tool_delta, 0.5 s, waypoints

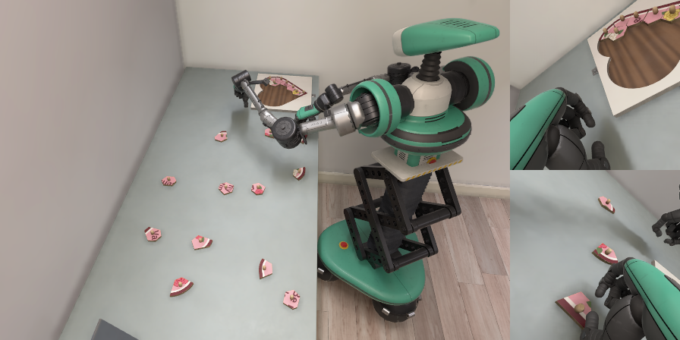R 212 1087 1334, -1 100 0, -99 -1 16, 11, tips 18 29 106, 17 65 108, 6 44 74, -10 41 66, -21 39 60. L -35 1055 1496, 1 100 1, -1 1 -100, 11, tips 18 -29 107, 18 -65 108, 6 -43 74, -10 -41 66, -21 -39 59. Base. Camera 1942, 0 70 71, 100 0 0

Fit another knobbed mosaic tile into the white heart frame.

R508500520500500500501t500500500i500500500m500500500r500500499l501500500 L500500500500500500501t500501500i500500500m500500500r500500499l500500499 B500500500
